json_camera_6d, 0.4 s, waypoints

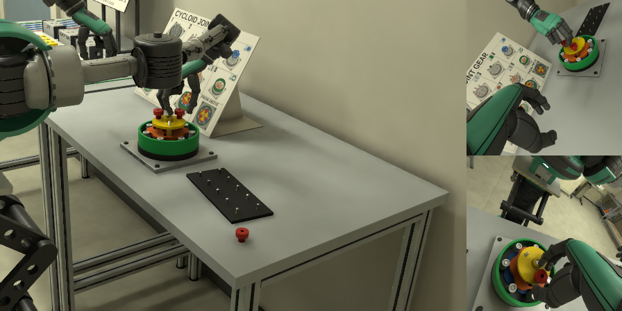R -133 -116 1456, -7 91 41, -97 4 -25, 33, tips 16 23 124, 24 71 125, 6 71 125, -10 40 66, -21 39 60. L -369 -256 1583, -6 91 41, -99 -10 6, 36, tips 15 -21 125, 24 -72 126, 6 -72 125, -10 -40 66, -21 -39 59. Base. Camera 1469, 7 -91 -41
{"right": {"position": [-0.133, -0.116, 1.456], "rotation": [0.246, 0.417, -0.875, -0.967, 0.039, -0.253], "gripper": 0.033, "thumb": [0.016, 0.023, 0.124], "index": [0.024, 0.071, 0.125], "middle": [0.006, 0.071, 0.125], "ring": [-0.010, 0.040, 0.066], "little": [-0.021, 0.039, 0.060]}, "left": {"position": [-0.369, -0.256, 1.583], "rotation": [-0.098, 0.405, -0.909, -0.993, -0.099, 0.063], "gripper": 0.036, "thumb": [0.015, -0.021, 0.125], "index": [0.024, -0.072, 0.126], "middle": [0.006, -0.072, 0.125], "ring": [-0.010, -0.040, 0.066], "little": [-0.021, -0.039, 0.059]}, "base": [0.000, 0.000, 0.000]}

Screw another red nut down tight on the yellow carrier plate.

{"right": {"position": [-0.132, -0.117, 1.456], "rotation": [0.241, 0.417, -0.877, -0.968, 0.043, -0.245], "gripper": 0.017, "thumb": [0.015, 0.031, 0.124], "index": [0.024, 0.062, 0.125], "middle": [0.007, 0.063, 0.125], "ring": [-0.010, 0.040, 0.065], "little": [-0.021, 0.039, 0.060]}, "left": {"position": [-0.369, -0.256, 1.582], "rotation": [-0.109, 0.405, -0.908, -0.992, -0.105, 0.072], "gripper": 0.036, "thumb": [0.015, -0.022, 0.124], "index": [0.024, -0.072, 0.126], "middle": [0.006, -0.073, 0.125], "ring": [-0.010, -0.040, 0.065], "little": [-0.021, -0.039, 0.059]}, "base": [0.000, 0.000, 0.000]}
